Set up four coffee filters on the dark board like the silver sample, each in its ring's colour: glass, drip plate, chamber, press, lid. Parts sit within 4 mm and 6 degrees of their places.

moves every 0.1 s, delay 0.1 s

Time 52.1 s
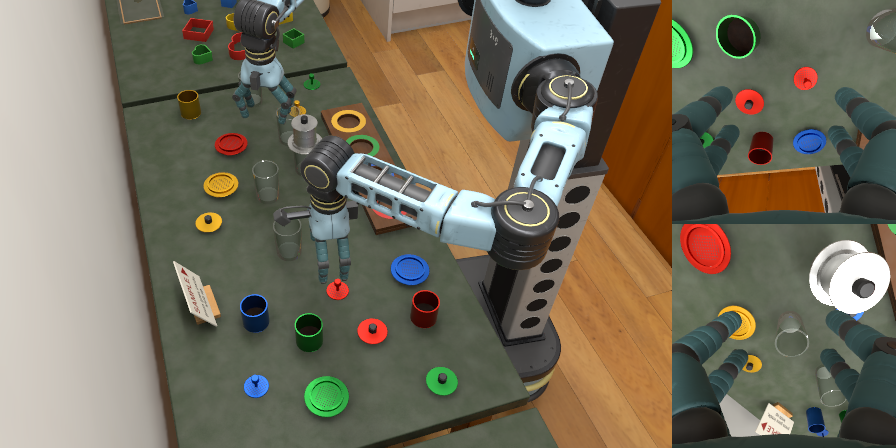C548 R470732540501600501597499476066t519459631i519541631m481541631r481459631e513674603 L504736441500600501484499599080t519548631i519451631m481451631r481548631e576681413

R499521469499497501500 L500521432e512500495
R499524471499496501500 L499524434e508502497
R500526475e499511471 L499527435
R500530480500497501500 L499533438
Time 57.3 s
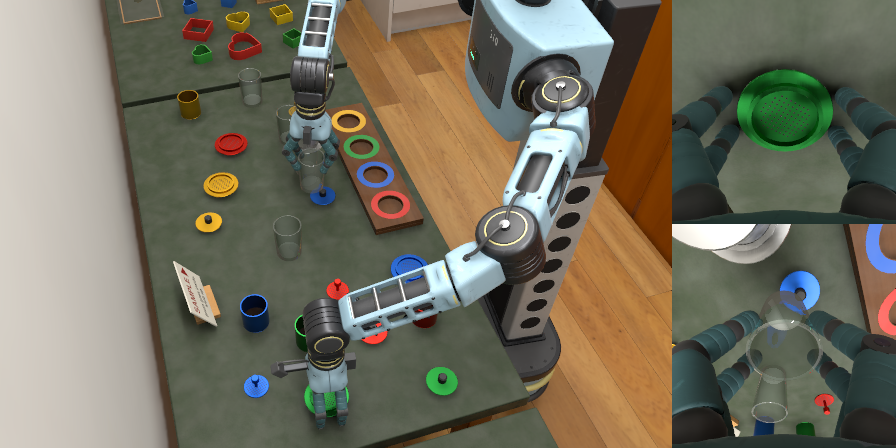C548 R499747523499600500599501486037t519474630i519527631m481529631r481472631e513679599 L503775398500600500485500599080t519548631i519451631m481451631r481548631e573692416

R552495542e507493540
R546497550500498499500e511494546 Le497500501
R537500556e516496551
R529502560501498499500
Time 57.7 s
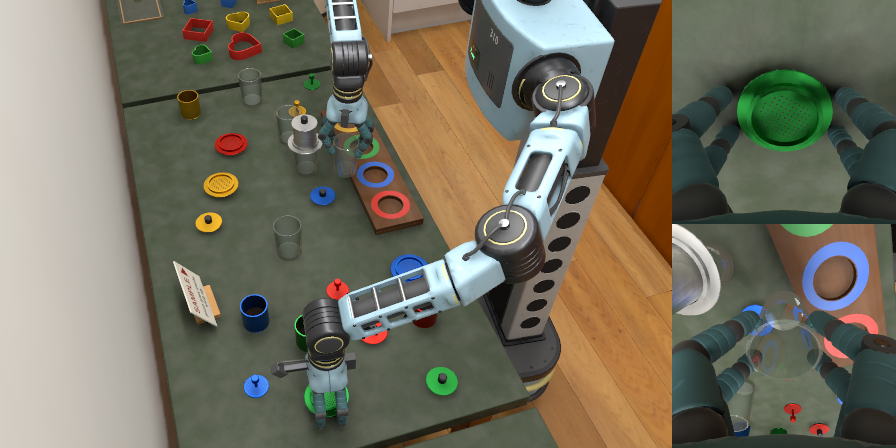C548 R516746536499600499599501488037t519474630i519527631m481529631r481472631e516677615 L503775398500600500485500599081t519548631i519451631m481451631r481548631e572692416

R521505560
R514508557501498499500
R508510545
R504511531
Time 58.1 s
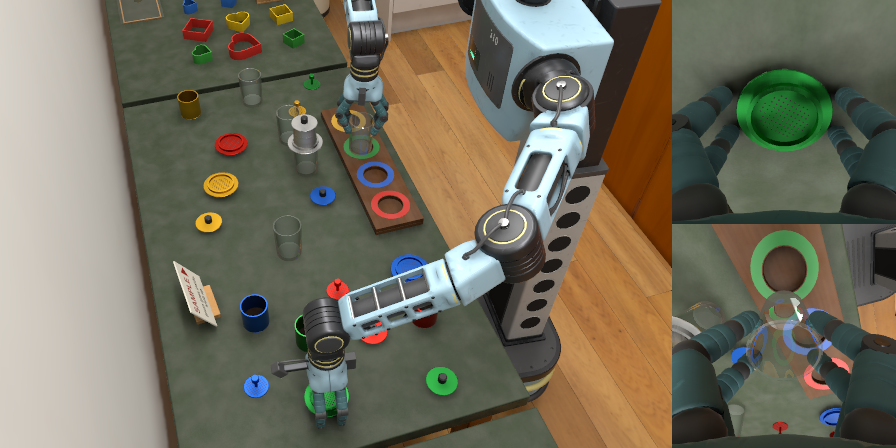C548 R522748555499600499599501490037t519474630i519527631m481529631r481472631e525677632 L503775398500600500485500599081t519548631i519451631m481451631r481548631e572692416

R502508517
hold
hold
hold
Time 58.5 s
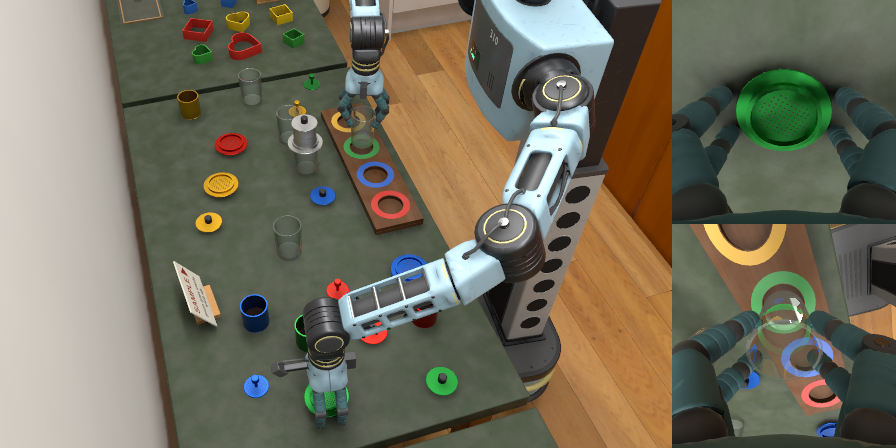C548 R523751561500600500600500490037t519474630i519527631m481529631r481472631e527678636 L503775398500600500484500599081t519548631i519451631m481451631r481548631e572692416

hold
R501505501
R500510501
R500514501
R500515501
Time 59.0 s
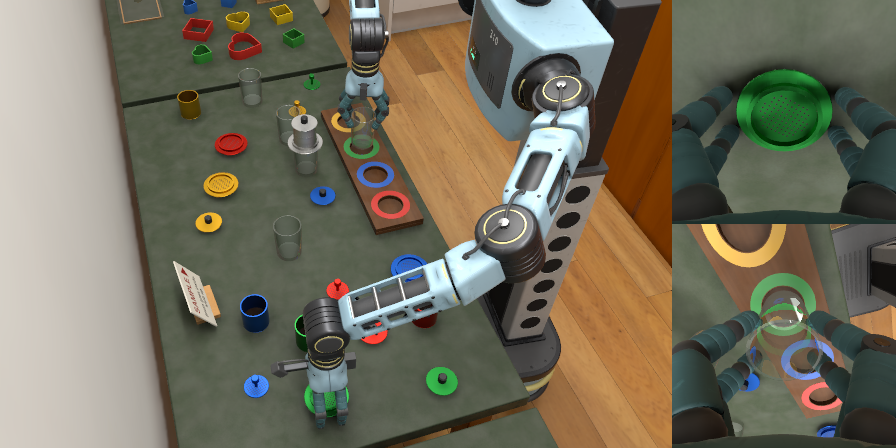C548 R523753561500600500600500490037t519474630i519527631m481529631r481472631e527680635 L503775398500600500485500599081t519548631i519451631m481451631r481548631e572692416

R501513501
R501509501
R501505501
hold
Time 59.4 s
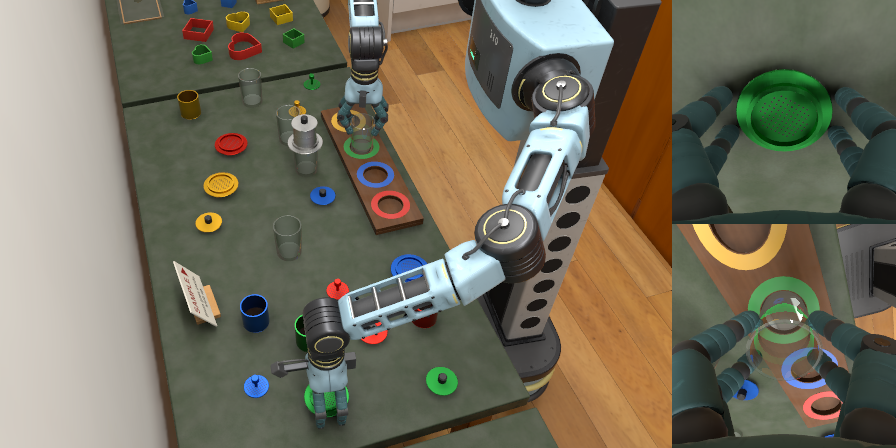C548 R523757561500600500600500490037t519474630i519527631m481529631r481472631e527681635 L503775398500600500485500599081t519548631i519451631m481451631r481548631e572692416

hold
hold
R501501501t499506499i501490498m501489498r501511498 Lt500496500i500505500m500505500r500495500
Rt500501500i500501500m500501500r500501500
Rt500498500i500502500m500502500r500498500 Lt500496500r500495500
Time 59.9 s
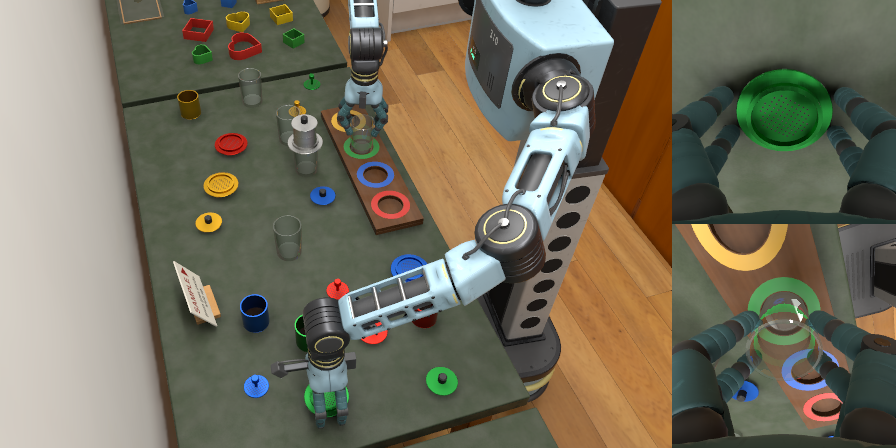C548 R523757561500600500600500490039t519473631i519528631m481530631r481472631e527681635 L503775398500600500485500599075t519545631i519454631m481454631r481545631e572692416

R501500501t500496500i500504500m500504500r500496500 Lt500496500i500505500m500505500r500495500
R501495501t500489500i500510500m500510500r500490500 Lt500496500i500505500m500505500r500495500
R501490501t500486500i500513500m500513500r500487500 Lt500496500i500505500m500505500r500495500
R500484501t500491500i500510500m500508500r500491500 Lt500501500i500499500m500501500r500499500
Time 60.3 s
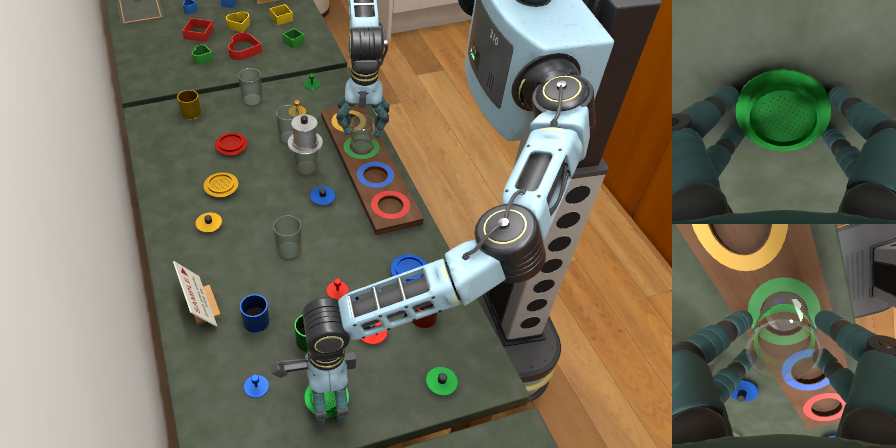C548 R523756561500600500600500490058t519463631i519537631m481538631r481463631e527681635 L503775398500600500485500599069t519542631i519457631m481457631r481542631e572692416

R498481502i500505500m500503500 Lt500497500i500505500m500505500r500495500
R494476505i500501500r500499500 L501498501t500496500i500508500m500507500r500492500
R488473510500499500500 L501495501r500493500
R482473514 L501484503m500507500r500493500
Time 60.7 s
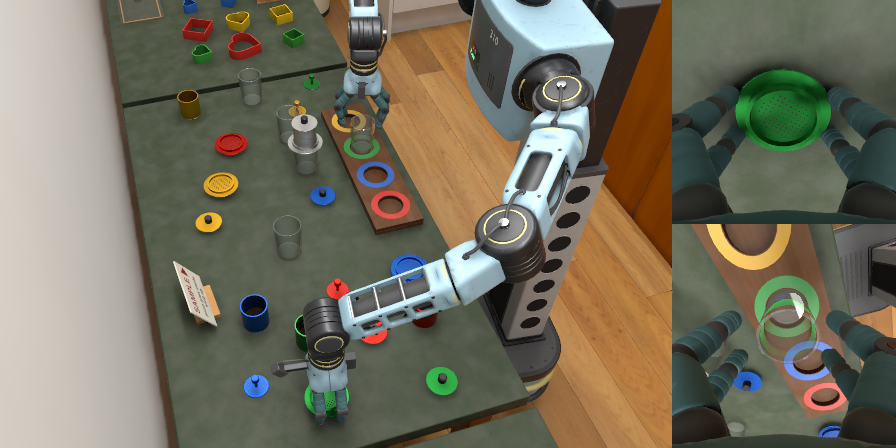C548 R521749563500600500600500491066t519459631i519541631m481542631r481459631e529678637 L503775398500600500485500599067t519541631i519458631m481458631r481541631e572692416

R477477518 L502472507500499500500
R474482520t499500500e512490512 L503459519500497500500
R471486522 L505451533500495500500
R470490523500499500500 L507452547500494500500
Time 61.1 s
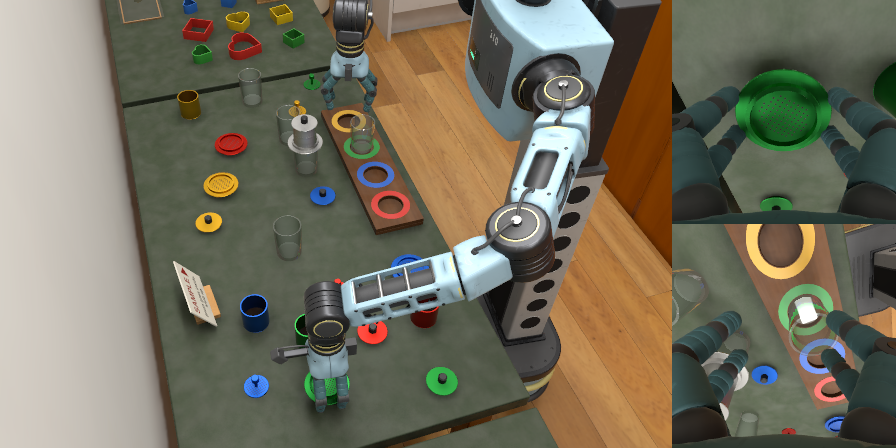C548 R512742568500600500600500491066t518459631i519541631m481542631r481459631e533675642 L503763403499600500482500598067t519541631i519458631m481458631r481541631e577687413

R470492524 L509458557500493499500
R470494524 L511466565500493499500
R469495524 L511473569501493499500
R469496523 L511479572501493499500
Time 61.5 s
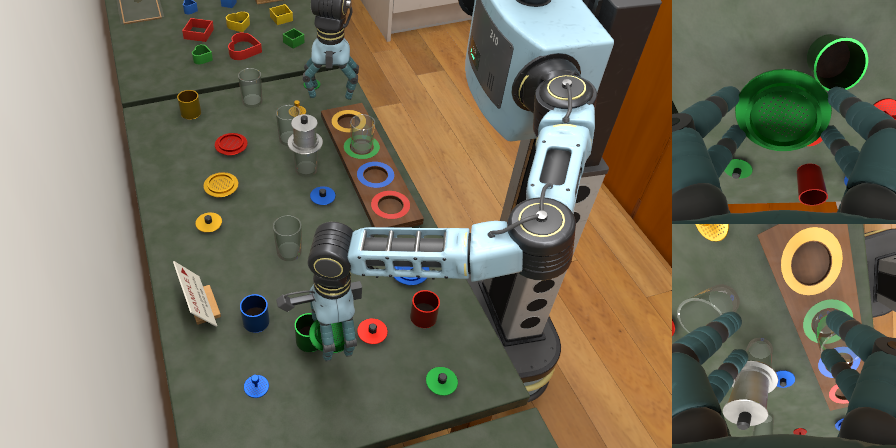C548 R502740576501600499600499492066t518459631i519541631m481542631r481459631e536675644 L506751423499600499474501597067t519541631i519458631m481458631r481541631e581683411

R469497523501499501500 L511483572501493499500
R470498523 L511486573501493500500
R470499524 L512488574501494500500
R470500524 L512490575501494500500
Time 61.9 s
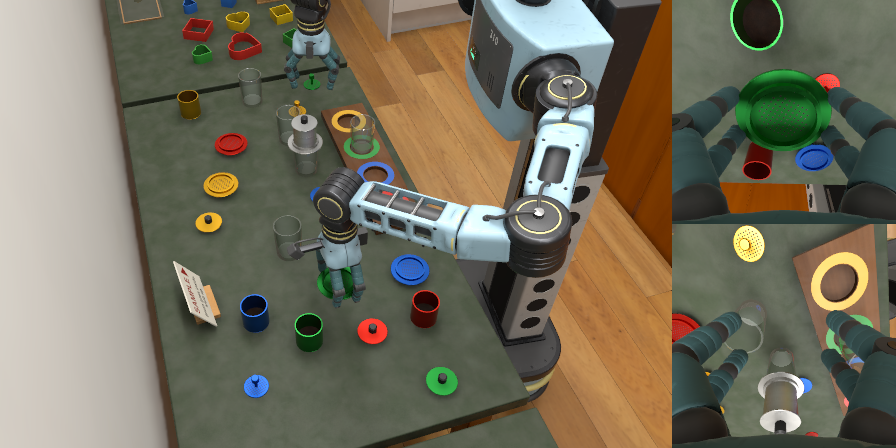C548 R491739584500600500600500493066t518459631i519541631m481542631r481459631e537675645 L509746447499600499467500594067t519541631i519458631m481458631r481541631e578683412

R469500523500499501500 L512491575501494499500
R469500523 L511493575501493499500
R469501523 L512494574501493499500
R470501523 L512495574501493500500e460501526
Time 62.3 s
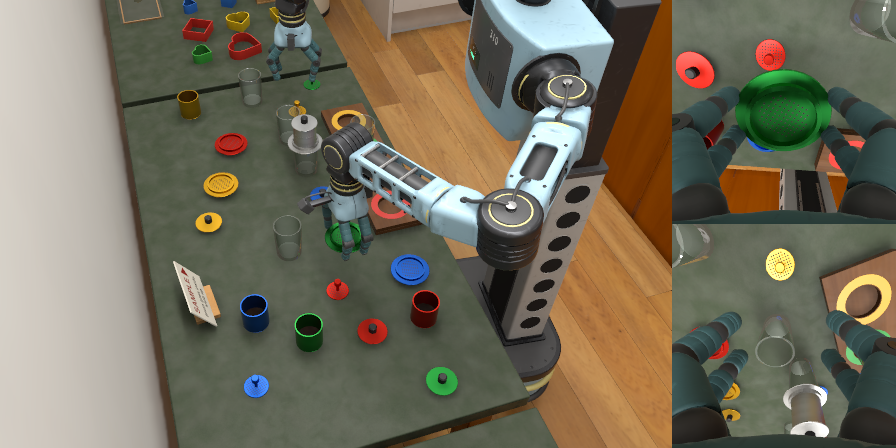C548 R481739591500600500600500494066t518459631i519541631m481542631r481459631e536675644 L512744471500600499460500592067t519541631i519458631m481458631r481541631e567684418

R470502522 L512495574501493500500e458503532
R470502522 L512496574501493500500e458503536
R470503522500499501500 L512496573501493500500
R470505522 L512497573501494500500
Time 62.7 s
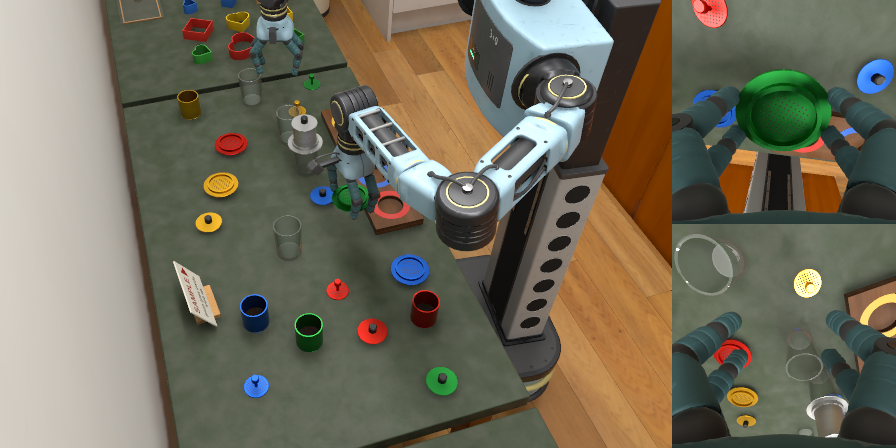C548 R470740599500600499600500494066t518459631i519541631m481542631r481459631e533676642 L516742496500600500453500588067t519541631i519458631m481458631r481541631e553685429

R470506523 L512498573501494500500
R470508522501499501500 L512498573501494500500
R471510521 L511499573501493500500
R474515519 L511499573501493500500
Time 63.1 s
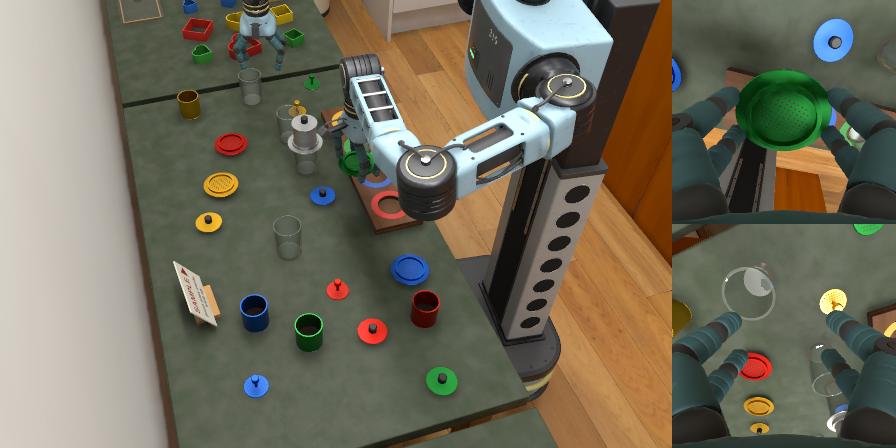C548 R460743607500600500600500495066t518459631i519541631m481542631r481459631e529677638 L519742520500600499446501584067t519541631i519458631m481458631r481541631e541687447

R477518517 L512500573501493500500
R484518512 L512501573501493501500
R491515507 L512502572501494501500
R497510502 L511504567501494501500
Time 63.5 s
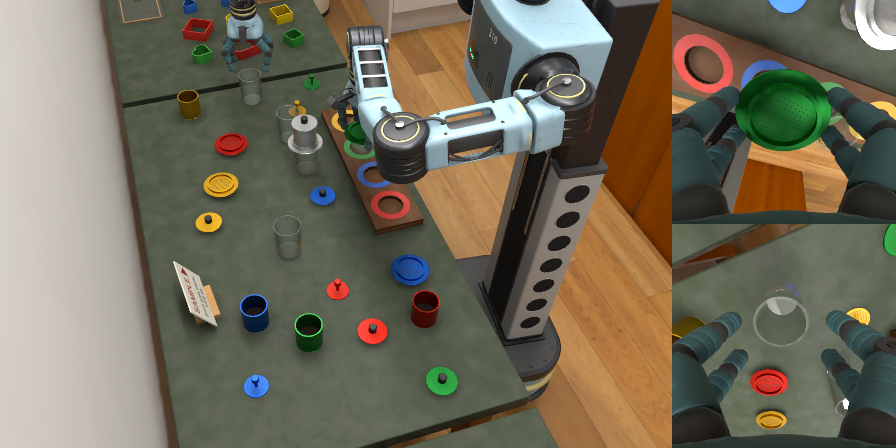C548 R453749611500600500600500496066t518459631i519541631m481542631r481459631e526680633 L522742545500600499440501580067t519541631i519458631m481458631r481541631e535688470

L510506559501494501500
L508509544501494501500
L505510529501495500500
L502507514
